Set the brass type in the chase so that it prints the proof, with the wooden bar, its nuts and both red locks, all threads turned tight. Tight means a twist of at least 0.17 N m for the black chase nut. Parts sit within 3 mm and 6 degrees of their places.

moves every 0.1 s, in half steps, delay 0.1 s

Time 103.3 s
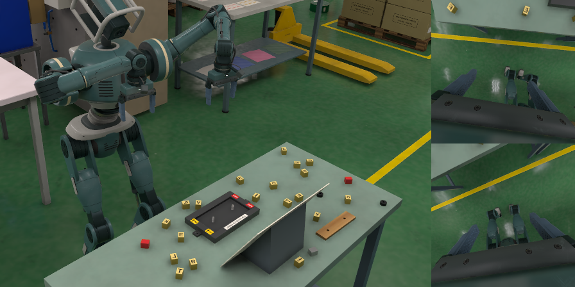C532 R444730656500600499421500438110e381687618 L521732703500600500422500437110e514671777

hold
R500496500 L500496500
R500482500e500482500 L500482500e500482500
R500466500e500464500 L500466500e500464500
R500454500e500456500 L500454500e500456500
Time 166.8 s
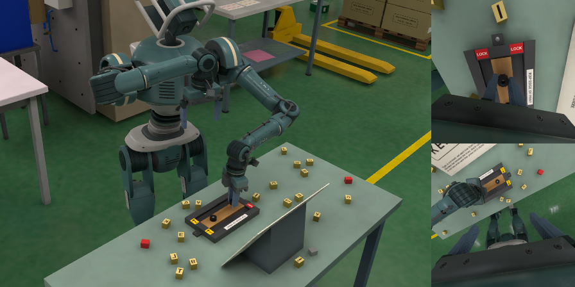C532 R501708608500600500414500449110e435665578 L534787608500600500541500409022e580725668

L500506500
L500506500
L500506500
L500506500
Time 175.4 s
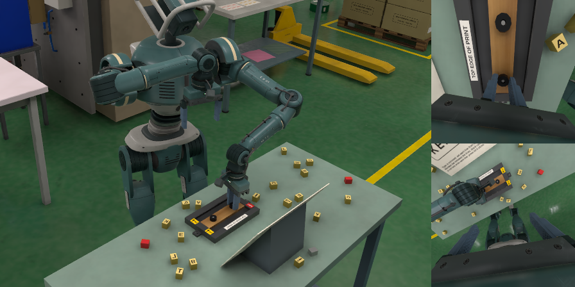C532 R502708608500600500414499449110e435665578 L534790608500600500455500589024e581711662

L498500501498612501500e501484496
L499500498498614501500
L499500498498614501500
L499500498498614501500e498486494
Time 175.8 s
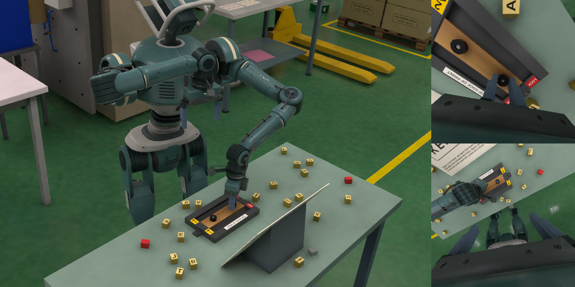C532 R502708608500600499414500449110e435665578 L534790608500600500538499592024e581708661

L498500499498612501500
L498500499499614502500
L498500499499614502500e498488494
L498500499499614502500
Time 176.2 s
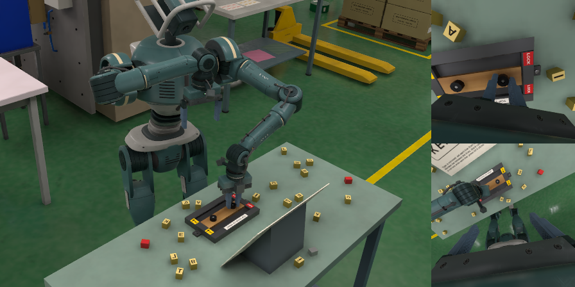C532 R502708608500600499414499449110e435664578 L534790608501600501595499531024e580706659

L498500499497614503500
L498500499497606503510e499488496
L498500499499566502508
hold
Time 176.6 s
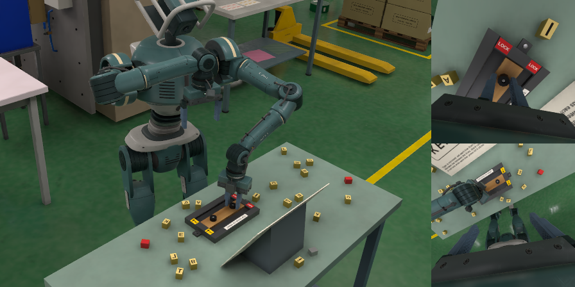C532 R502708608500600499414500449110e435665578 L534790608500600500589500454033e580703658

hold
L500500500500492500500
L500500500500454500500
L500500500502412499500
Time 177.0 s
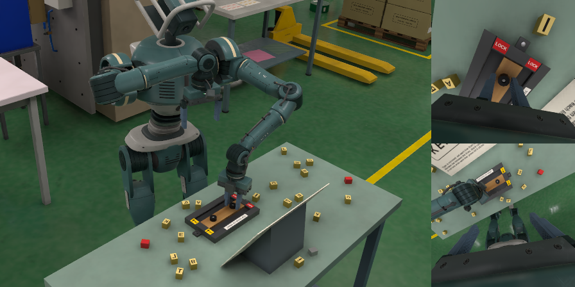C532 R502708608500600499414500449110e435665578 L534790608500600500590500457032e580702658

L500502500502392499500
L502500499500388500500e501506502
L502500499500388500500
L500500500500390500500
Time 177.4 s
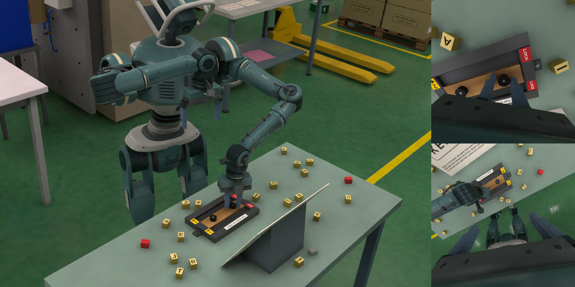C532 R502708608500600500414500449110e435665578 L534790608500600500593500536032e581705659

L500500500502390499500
L500500500502388499500
L500500500500388500500e501510504
L501500502500390500500
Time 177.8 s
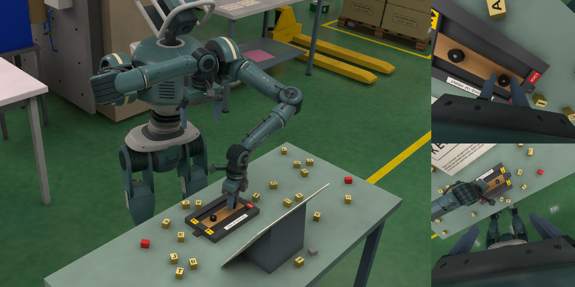C532 R501708608500600500414500449110e435665578 L534790608500600500535500594032e581708660

L500500500502390499500
L500500500502390501500
L500500500500390500500e499512504
L500500500500388500500
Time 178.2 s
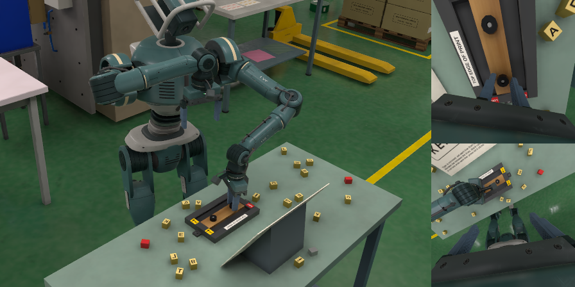C532 R501708608500600500414500449110e435665578 L534790608500600500454500589032e581711662

L500500500502388499500
L502500499502388499500e499514504
L499500498500390500500
L500500500500390500500
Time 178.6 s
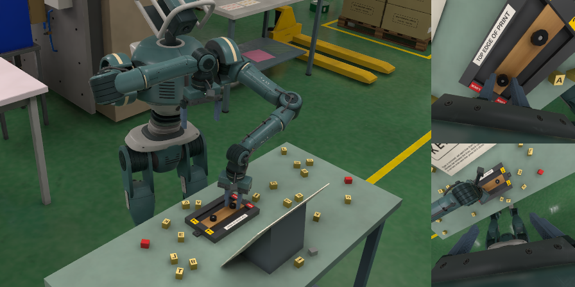C532 R501708608500600500414500449110e435665578 L534790608500600500403500524032e581714663

L500500500500390500500
L500500500502390499500e498516507
L500500500502390501500
L500500500500390500500e498516507
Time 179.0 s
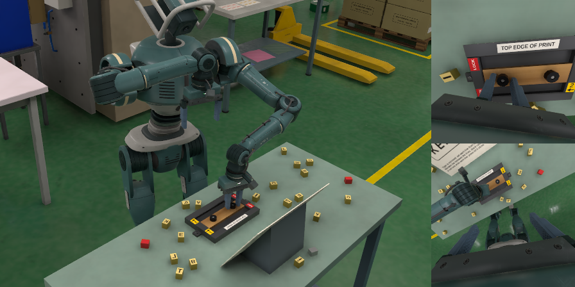C532 R502707608500600499414500449110e435665578 L534790608500600500418500443032e581718665

L500502500500390500500
L500500500500388500500
L500500500500388500500e496518507
L500500500500398500483
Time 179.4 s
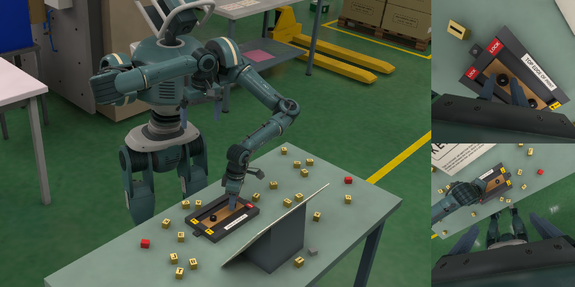C532 R501708608500600500414500449110e435665578 L534790608500600500488500401032e580723667

L500500500500436500500
hold
L499500498500496500500
hold
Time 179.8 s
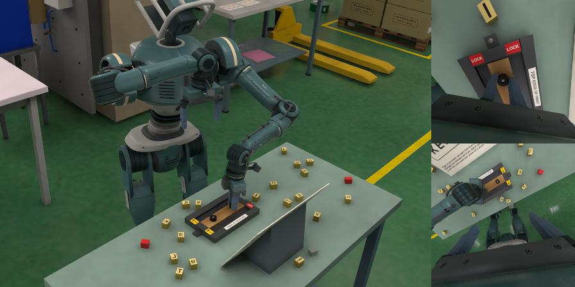C532 R502708608500600499414500449110e435665578 L534790608500600500527500404024e579725668

hold
L499500498500548500500
L499500498500594500500e506478492
L499500498500610500500
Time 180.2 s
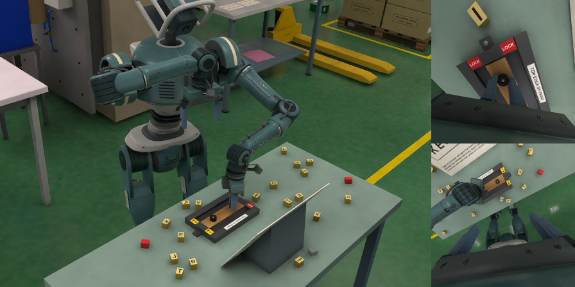C532 R502708608500600499414500449110e435665578 L534790608500600500503500400024e580725667

L499500498498612501500
L499500498498612501500e503478491
L499500498498610501500
L499500498498612501500
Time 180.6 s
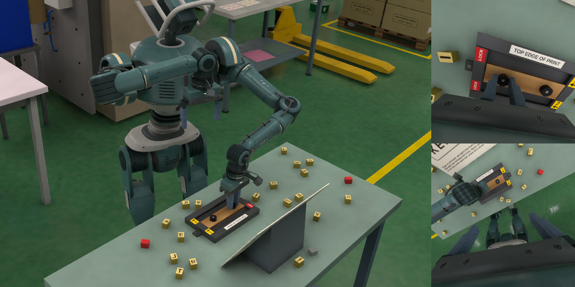C532 R502708608500600499414500449110e435665578 L534790608500600500428500431024e581720665

L499500498498612501500e504480493
L499500498498610501500
L498500499498610501500
L498500499499610502500e500482492
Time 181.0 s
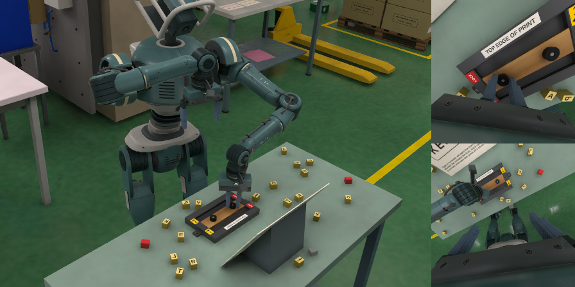C532 R501708608500600499414500449110e435665578 L534790608501600501400501508024e581716664

L498500499499610502500
L498500499499610502500
L498500499499610502500e500484494
L498500499499612502500
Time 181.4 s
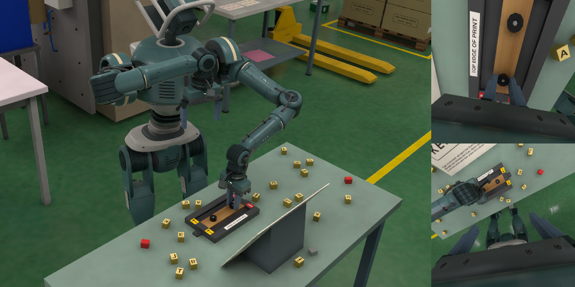C532 R502708608500600499414499449110e435665578 L534790608501600500440500580024e581712662

L498500499499610502500
L498500499498610501500e500484494
L498500499498612501500
L498500499498612501500
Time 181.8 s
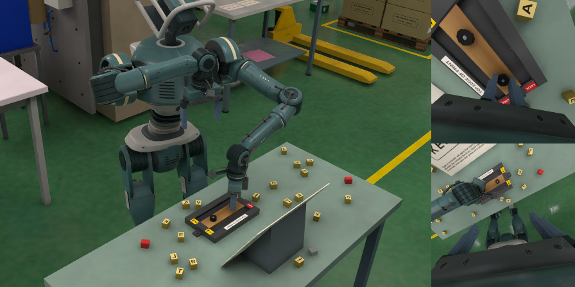C532 R502708608500600500414499449110e435665578 L534790608500600500519500598024e581709661

L498500499498610501500e498486494
L498500499498610501500
L498500499499612502500
L498500499499612502500e499488496
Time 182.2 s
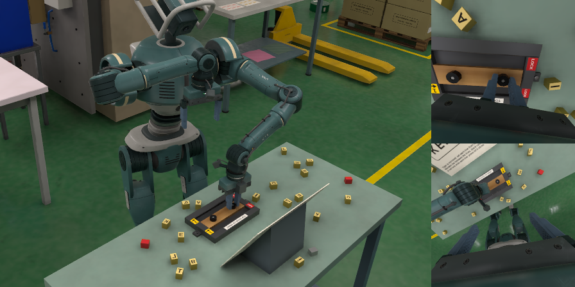C532 R502708608500600499414500449110e435665578 L534790608501600501586499551024e580706659

L498502501499610502500
L498502501497610503500
L498502501499602502510e499490496
L498500501499564502508
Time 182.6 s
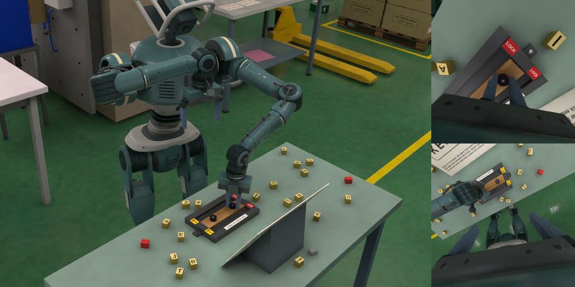C532 R502708608500600499414499449110e435664578 L534791608501600500596499471024e580704659

L499500498499524502500
L500500500500504500500
L501500502500492500500
L500500500500452500500
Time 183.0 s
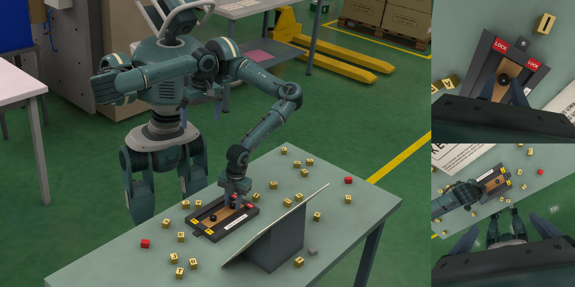C532 R502708608500600500414500449110e435665578 L534791608500600500588500453032e580703658

L500500500502408499500
L500502500502390499500
L502500499500388500500e501506502
L502500499500388500500
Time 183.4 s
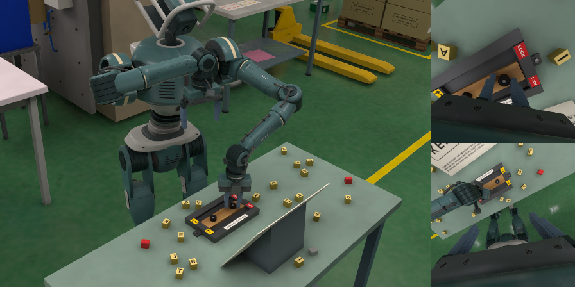C532 R502708608500600500414500449110e435665578 L534791608500600500598500519032e580705659

L500500500502388499500
L500500500502388499500
L500500500500388500500
L500500500500388500500e502512506
